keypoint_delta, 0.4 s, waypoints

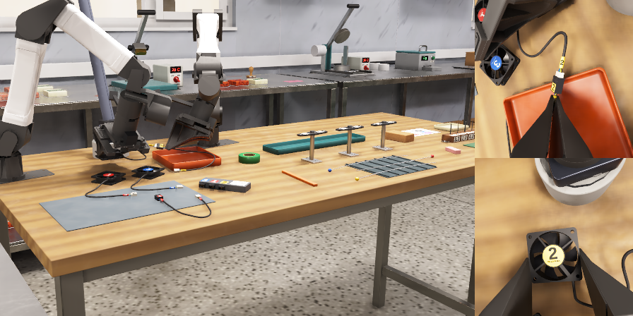R -327 328 1407, -30 90 31, 81 7 58, 61. L -181 324 1457, -38 84 -38, 2 42 91, 3. Camera 369, 0 24 97, 100 -1 0

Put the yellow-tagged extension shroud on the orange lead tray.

R507506503507500503498499497 L509503505507501495508505503
